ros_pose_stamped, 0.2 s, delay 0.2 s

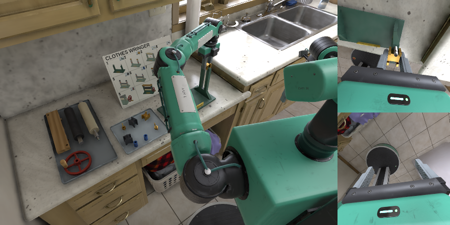R 364 -252 279, 0 0 -100, 0 -100 0, 110. L 733 -2 216, -1 0 -100, 47 -88 0, 29. Base. Camera -145 378 856, 67 -13 -73, -20 -98 0
right_pose: {position: {x: 0.3639, y: -0.2523, z: 0.2788}, orientation: {x: -1.000, y: 0.000, z: 0.001, w: 0.000}}
right_gripper: {position: 0.1100}
left_pose: {position: {x: 0.7332, y: -0.0018, z: 0.2157}, orientation: {x: -0.970, y: -0.245, z: 0.003, w: 0.000}}
left_gripper: {position: 0.0290}
base: {forward: 0.0000, left: 0.0000, turn_left: 0.000}

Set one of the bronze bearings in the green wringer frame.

right_pose: {position: {x: 0.3639, y: -0.2522, z: 0.2788}, orientation: {x: -1.000, y: 0.000, z: 0.001, w: 0.000}}
left_pose: {position: {x: 0.7321, y: -0.0019, z: 0.1989}, orientation: {x: -0.969, y: -0.245, z: -0.029, w: 0.008}}
left_gripper: {position: 0.0270}
